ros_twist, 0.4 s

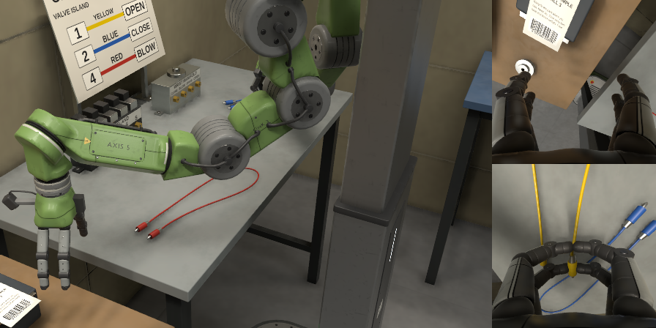R 342 -477 36, 0 -1 -100, 99 -10 1, 0, tips 18 -7 129, 18 6 129, -18 9 128, -18 -15 129. L 350 463 106, 0 0 -100, 45 -89 0, 126, tips 18 74 147, 18 -74 147, -18 -74 147, -18 74 147. Base. Camera -302 1094 836, 35 -78 -52, -90 -43 3

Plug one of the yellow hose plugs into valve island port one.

right_twist: {linear: {x: 0.044, y: 0.242, z: 0.027}, angular: {x: 0.01, y: 0.00, z: 0.74}}
right_gripper: {position: 0.000}
right_thumb: {thumb_x: 0.000, thumb_y: 0.000, thumb_z: 0.000}
right_index: {index_x: 0.000, index_y: 0.000, index_z: 0.000}
right_middle: {middle_x: 0.000, middle_y: 0.000, middle_z: 0.000}
right_ring: {ring_x: 0.000, ring_y: 0.000, ring_z: 0.000}
left_twist: {linear: {x: 0.000, y: 0.001, z: 0.000}, angular: {x: 0.00, y: 0.00, z: 0.00}}
left_gripper: {position: 0.126}
left_thumb: {thumb_x: 0.000, thumb_y: 0.000, thumb_z: 0.000}
left_index: {index_x: 0.000, index_y: 0.000, index_z: 0.000}
left_middle: {middle_x: 0.000, middle_y: 0.000, middle_z: 0.000}
left_ring: {ring_x: 0.000, ring_y: 0.000, ring_z: 0.000}
cmd_vel: {linear: {x: 0.000, y: 0.000}, angular: {z: 0.000}}
